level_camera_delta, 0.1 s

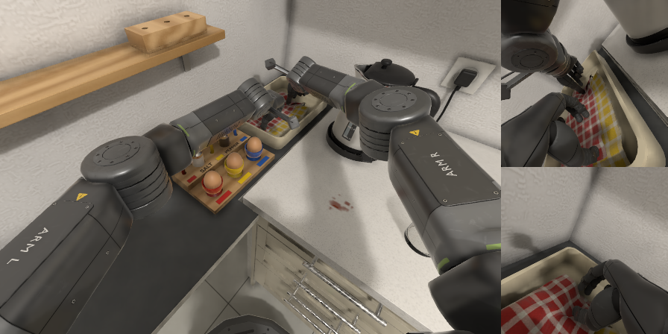R 151 448 736, -12 95 28, 42 -21 88, 26, tips 16 25 124, 23 66 125, 6 66 125, -10 39 65, -21 38 58. L 64 440 590, -7 94 33, -54 24 -80, 50, tips 15 -14 124, 24 -79 126, 6 -79 125, -10 -40 66, -22 -39 60. Base. Head -11 46. Camera 475, 1 75 66, 100 -1 0

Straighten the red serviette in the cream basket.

R499503499500500500505t500495501i500500500m500500500r500501500l500501501 L500500500500500500501t500500500i500500500m500500500r500500501l500499500 B500500500 E500501
